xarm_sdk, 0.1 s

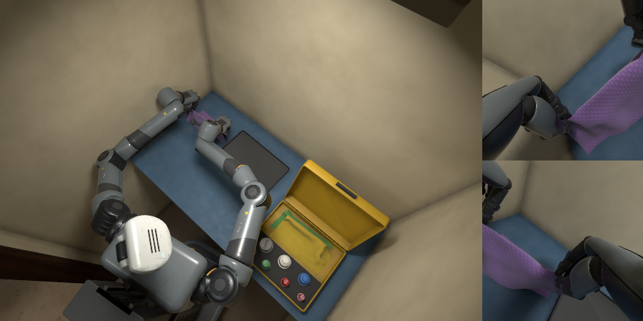R 661 171 105, 4 13 -99, 99 -10 3, 0, tips 17 41 122, 24 55 124, 6 58 123, -14 43 57. L 705 356 103, 6 12 -99, -97 24 -3, 0, tips 16 -32 125, 23 -47 124, 6 -47 125, -14 -43 56. Camera 102 -263 1261, 37 21 -91, 50 -87 0
right.set_servo_cartesian([660.7, 170.8, 105.0, 178.5, -7.6, 84.4])
right.set_gripper_position(0)
right.move_thumb(17.2, 40.7, 122.1)
right.move_index(24.2, 55.1, 124.4)
right.move_middle(5.6, 57.5, 122.5)
right.move_ring(-13.5, 42.6, 56.6)
left.set_servo_cartesian([704.8, 355.6, 102.5, -178.1, 7.6, -103.9])
left.set_gripper_position(0)
left.move_thumb(15.7, -31.9, 124.8)
left.move_index(23.5, -46.9, 123.6)
left.move_middle(5.6, -47.4, 124.7)
left.move_ring(-13.6, -43.0, 55.7)

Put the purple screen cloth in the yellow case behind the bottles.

right.set_servo_cartesian([660.5, 170.0, 104.8, 178.5, -7.6, 84.4])
right.move_thumb(21.3, 69.3, 107.1)
right.move_index(23.2, 37.6, 116.3)
right.move_middle(5.6, 46.3, 117.4)
right.move_ring(-13.3, 42.0, 56.8)
left.set_servo_cartesian([705.1, 356.0, 104.7, -178.1, 7.5, -103.9])
left.move_thumb(18.7, -54.5, 117.5)
left.move_index(22.5, -38.3, 120.0)
left.move_middle(5.6, -39.0, 120.1)
left.move_ring(-13.4, -42.5, 55.8)
